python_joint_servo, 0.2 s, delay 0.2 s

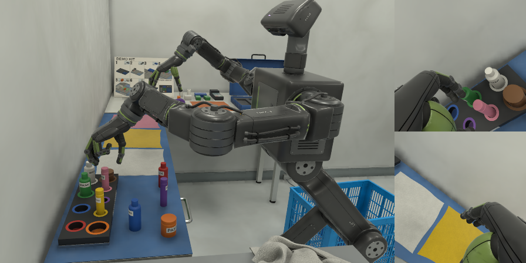R joints 46 88 -14 123 86 -87 33, 384 -380 1058, 0 0 -100, 100 0 0, 96, tips 15 -12 123, 21 106 124, 4 106 125, -13 107 122, -28 104 102. L joints 90 22 -87 88 -125 79 -111, 585 41 931, 1 0 -100, -100 0 -1, 48, tips 15 -15 124, 24 -79 125, 6 -79 125, -10 -40 66, -21 -39 59. Torso joints 353. Base. Camera 491 934 1321, -17 -93 -32, -98 17 5
right.servo_j([0.802, 1.545, -0.239, 2.145, 1.505, -1.515, 0.581])
right.gripper.move(0.096)
right.move_thumb(0.015, -0.012, 0.123)
right.move_index(0.021, 0.106, 0.124)
right.move_middle(0.004, 0.106, 0.125)
right.move_ring(-0.013, 0.107, 0.122)
right.move_little(-0.028, 0.104, 0.102)
left.servo_j([1.567, 0.382, -1.516, 1.543, -2.184, 1.371, -1.934])
left.gripper.move(0.048)
left.move_thumb(0.015, -0.015, 0.124)
left.move_index(0.024, -0.079, 0.125)
left.move_middle(0.006, -0.079, 0.125)
left.move_ring(-0.010, -0.040, 0.066)
left.move_little(-0.021, -0.039, 0.059)
torso.move(0.353)
base.move(0.000, 0.000, 0.000)

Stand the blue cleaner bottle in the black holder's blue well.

right.servo_j([0.801, 1.546, -0.239, 2.144, 1.506, -1.513, 0.579])
left.servo_j([1.573, 0.626, -1.505, 1.793, -2.161, 1.385, -1.936])
left.gripper.move(0.054)
left.move_thumb(0.015, -0.012, 0.124)
left.move_index(0.024, -0.081, 0.125)
left.move_middle(0.006, -0.082, 0.125)
left.move_ring(-0.010, -0.041, 0.066)
